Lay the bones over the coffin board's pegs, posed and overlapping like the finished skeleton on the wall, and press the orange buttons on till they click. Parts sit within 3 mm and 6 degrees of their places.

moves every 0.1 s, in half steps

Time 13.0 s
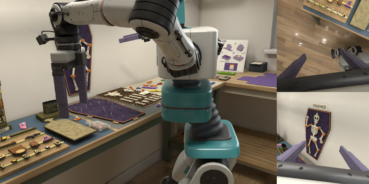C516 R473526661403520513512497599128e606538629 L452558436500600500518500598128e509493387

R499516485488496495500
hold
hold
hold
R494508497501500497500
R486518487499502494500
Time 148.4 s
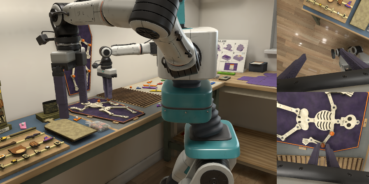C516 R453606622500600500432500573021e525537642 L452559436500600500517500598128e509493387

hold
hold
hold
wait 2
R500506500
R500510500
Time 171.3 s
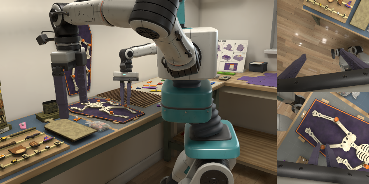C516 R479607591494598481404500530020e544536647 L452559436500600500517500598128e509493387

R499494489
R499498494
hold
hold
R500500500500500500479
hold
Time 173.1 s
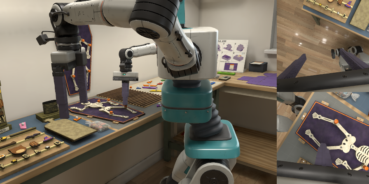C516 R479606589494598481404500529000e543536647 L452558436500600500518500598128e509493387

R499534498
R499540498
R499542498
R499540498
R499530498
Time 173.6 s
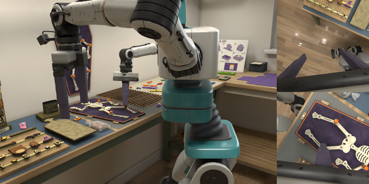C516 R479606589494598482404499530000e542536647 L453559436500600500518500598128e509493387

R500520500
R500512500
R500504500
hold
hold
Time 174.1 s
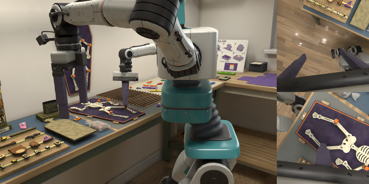C516 R479606589494598481404500529000e542537647 L452559436500600500517500598128e509493387

hold
hold
R500500500
R501494502500500500530
R504482512500502500500
R509472525500506500500
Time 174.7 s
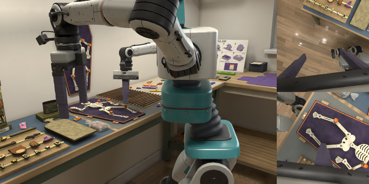C516 R479605590494598481405500530000e544536647 L452558436500600500517500598128e509493387

R522460550502512499500
R536454574505520497500
R548466588505524497500
R557486592505526497500
R564496588507526496500
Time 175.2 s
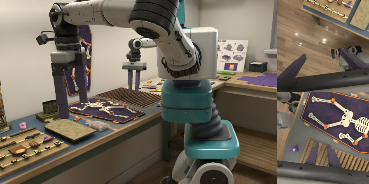C516 R490596610493599486412500547030e564528648 L452558436500600500517500598128e509493387

R570500581507526496500e594480485
R573500575506526495500e589478476
R577500568506526495500e586476471
R584502562506526495500e584474463
R588502556506528495500e581478457
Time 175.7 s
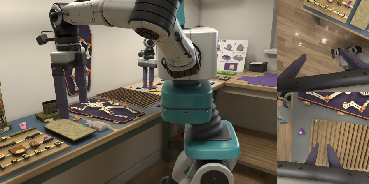C516 R513596631494600494428500570030e589521640 L452559436500600500517500598128e510493387

R592504551505528493500
R596510545505526493500
R601524537503526494500
R603536532503526494500e563480440
R591546522504522495500e552492448
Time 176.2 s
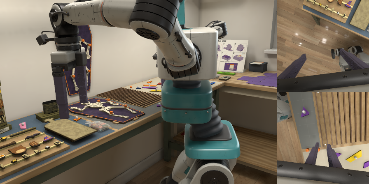C516 R540602642499600499448501585030e609515625 L452559436500600500517500598128e509493387

R570546513504516495500
R542536507503508496500
R518522504501504497500
R505508502
R500502500
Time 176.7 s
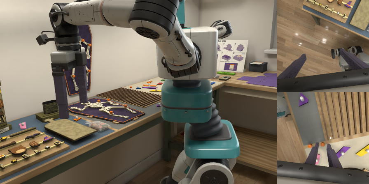C516 R548609643500600500453500588030e614514620 L452559436500600500517500598128e509493387

hold
hold
R500506500
R502512499
R500518500
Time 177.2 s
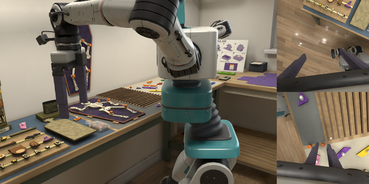C516 R548610643500600500453500588030e614514621 L452559436500600500517500598128e509493387

R500520500
R500516500
R500512500
R500508500
hold
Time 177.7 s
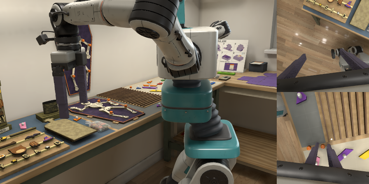C516 R548614643500600500453500588030e612514622 L452559436500600500517500598128e509493387

hold
R500500500500500500470
hold
hold
hold
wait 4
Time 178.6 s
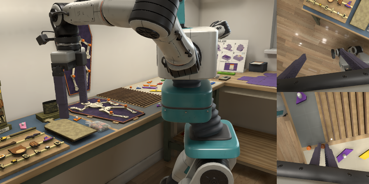C516 R548614643500600500453500588014e612514622 L452559436500600500517500598128e509493387

R500486500
R500468500
R496444497e513494482
R486428491e510496485
R463434477e493498508
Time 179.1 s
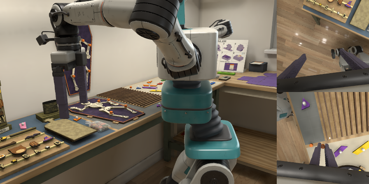C516 R547603642500600500453500588014e615513619 L452559436500600500517500598128e510494388

R436450464e468500537
R414474453e440510563
R400494444e421522578
R394502440e401532582
R391500440
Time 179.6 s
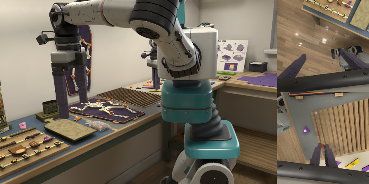C516 R520596627501600500453500588014e597517636 L452558436500600500517500598128e509493387

R391500440
R391502440
R393502439
R394500440
R394500440
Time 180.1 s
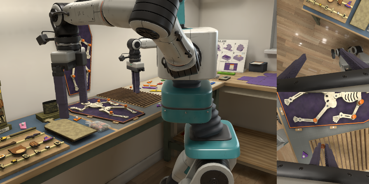C516 R491596611501600500453501588014e560530649 L452559436500600500517500598128e509493387

R391504440e364534490
R391516440e371530478
R397526441
R412538449
R429542458
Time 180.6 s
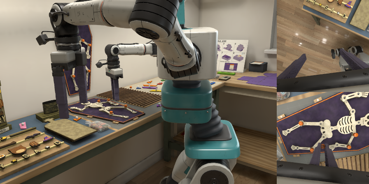C516 R464602596501600500453501588014e526539642 L452559436500600500517500598128e510493387

R456534476
R482520491
R495508498
R500504500
hold
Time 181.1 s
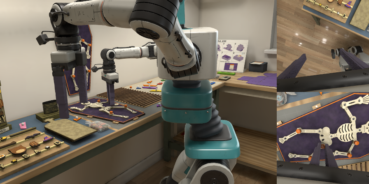C516 R460606594500600500453500588014e520542639 L452559436500600500517500598128e509493387

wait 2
R500502500
R500506500
R500510500
R500510500
R500510500
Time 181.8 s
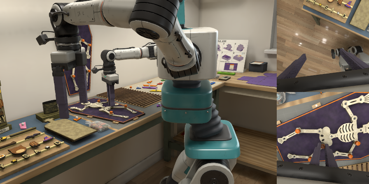C516 R460608594500600500453500588014e520543639 L452559436500600500517500598128e509493387

R500508500
hold
hold
R500502500500500500510
R500502500500500500506
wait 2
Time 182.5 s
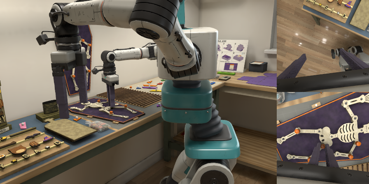C516 R460609594500600500453500588024e520543639 L452559436500600500517500598128e509493387

hold
hold
R502494499
R502486499
R500482500
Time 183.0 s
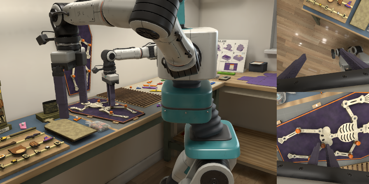C516 R460607594500600500453500588020e520543639 L452559436500600500517500598128e509493387

R498486501
hold
R500498500
R500500500500500500479
hold
R500500500
hold
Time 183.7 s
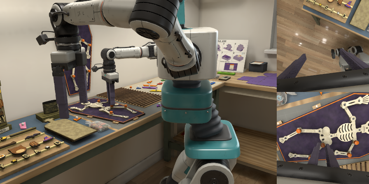C516 R460606594500600500453500588020e520542639 L452559436500600500517500598128e509493387

hold
hold
hold
R500506500
R500510500
R500508500
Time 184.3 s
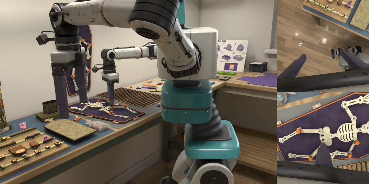C516 R460607594500600500453500588000e520542639 L452558436500600500517500598128e509493387

hold
hold
R500516500
R500526500
R501534502
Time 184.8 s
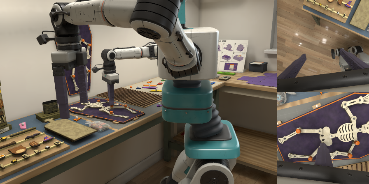C516 R460607594499600500453500588000e520542639 L453558436500600500518500598128e509493387

R501540502
R501542502
R501540502
R501532502
R501520502
R500512500
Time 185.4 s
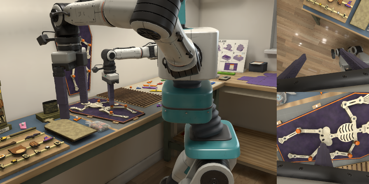C516 R460607594500600500453500588000e520543639 L453559436500600500517500598128e509493387

R500504500
hold
hold
hold
hold
R500500500
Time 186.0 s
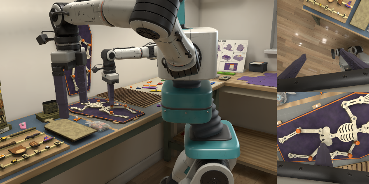C516 R460607594500600500453500588000e520543639 L452558436500600500517500598128e510493387

R501492502
R505480506
R512470514
R532456535499500503500
R556450554497500504530
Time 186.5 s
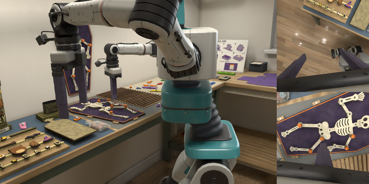C516 R465599600499600500453500588000e525540642 L452559436500600500517500598128e510493387

R574464567496500505500
R583484572496500505500
R589496571497500504500
R593500564497500504500
R596500558497500504500
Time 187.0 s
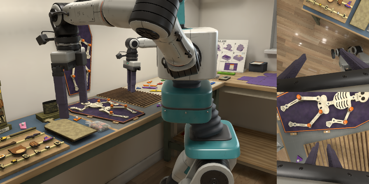C516 R489595618494600496453500588030e559530649 L452559436500600500517500598128e509493387

R599500554498500505500
R600500549498500505500e633452462
R601500542497500504500
R603500536496500505500
R609500531497500504500
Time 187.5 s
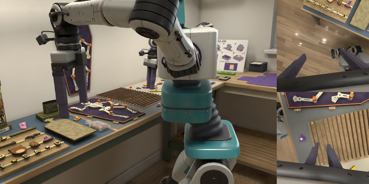C516 R517595629488599494453500588030e596517636 L452559436500600500517500598128e509493387

R611502526497500504500e606472410
R612506520497500504500e597486401
R612520516497500504500e587494398
R607532507497500504500e567492404
R575530501e525450440
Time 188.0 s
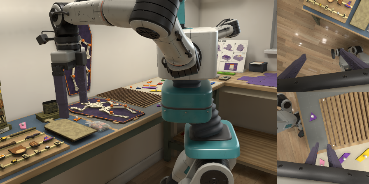C516 R546600633483598491453500588030e621512610 L452558436500600500518500598128e509493387

R538520500498500501500e477402483
R520514499e437370508
R519514501e420376515
R522514502e434416512
R522514502501500502500e463458506
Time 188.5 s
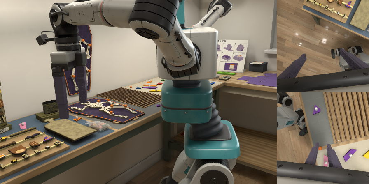C516 R553604633483598491453501588030e607485609 L452559436500600500517500598128e509493387

R521516500e487484500
R518516500e496500502
R513516500
R507512501
hold
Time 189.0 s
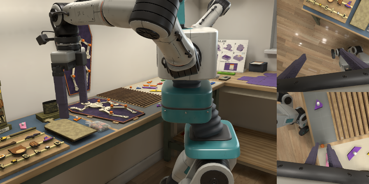C516 R556608633482598491453500588030e606484610 L452558436500600500517500598128e509493387

hold
R499502498
R502508499
R502514499
R502518499
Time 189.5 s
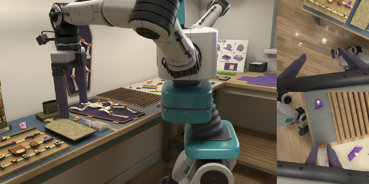C516 R556610633483598491453500588030e605484611 L452559436500600500517500598128e509493387

R502520499
R500516500
R500512500
R500508500
hold
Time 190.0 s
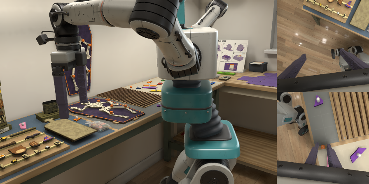C516 R556614633483598491453500588030e604486615 L452559436500600500517500598128e509493387

R500502500
R500500500500500500470
hold
hold
hold
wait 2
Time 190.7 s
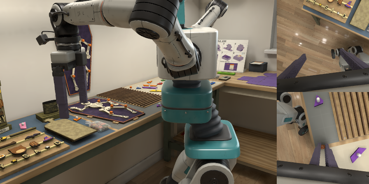C516 R556614633483598491453500588014e604486615 L452559436500600500517500598128e509493387

hold
hold
R498496501498500501500
R496490500496500502500
R480482501494500505500
R459476504489498510500
